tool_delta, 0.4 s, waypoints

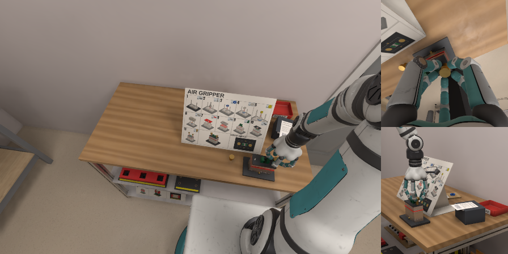R 377 731 339, 0 100 0, -3 0 -100, 31, tips 0 -23 146, 22 -7 147, 14 19 146, -13 19 147, -22 -7 146. Base. Camera 867, 0 82 57, 100 0 0

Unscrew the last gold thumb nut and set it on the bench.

R501501500500500472489t500507501i496501500m497498500r501497500l508502500 B500500500
